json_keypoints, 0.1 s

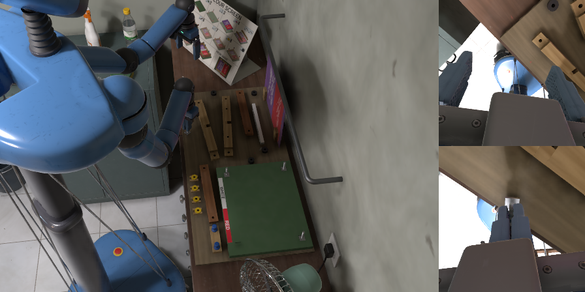R 497 35 62, 0 0 -100, 21 -98 0, 6. L 683 215 249, 0 0 -100, 0 -100 0, 94. Base. Camera -343 -992 1547, 45 45 -77, 71 -71 0
{"right": {"points": [497.5, 34.8, 181.7, 494.4, 47.6, 61.7, 499.9, 22.0, 61.7]}, "left": {"points": [682.7, 215.0, 369.1, 682.6, 158.0, 249.1, 682.7, 272.0, 249.1]}, "base": [0.0, 0.0, 0.000]}

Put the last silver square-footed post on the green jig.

{"right": {"points": [487.3, 11.4, 203.4, 485.1, 21.3, 83.4, 488.8, 1.5, 83.4]}, "left": {"points": [682.5, 215.0, 369.5, 682.4, 158.0, 249.5, 682.5, 272.0, 249.6]}, "base": [0.0, -0.1, 0.000]}
